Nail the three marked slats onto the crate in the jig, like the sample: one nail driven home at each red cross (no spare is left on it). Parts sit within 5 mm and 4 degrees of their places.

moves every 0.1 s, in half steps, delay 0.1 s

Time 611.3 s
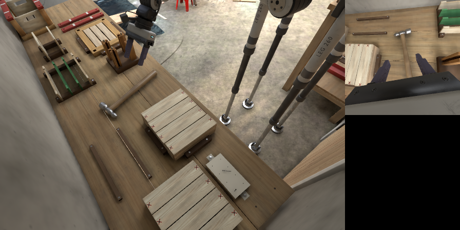C557 R451633397459577450423501564070e541585489

hold
hold
hold
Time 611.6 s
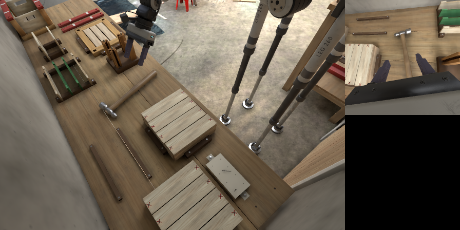C557 R451633397459577450423501564070e541585489

done
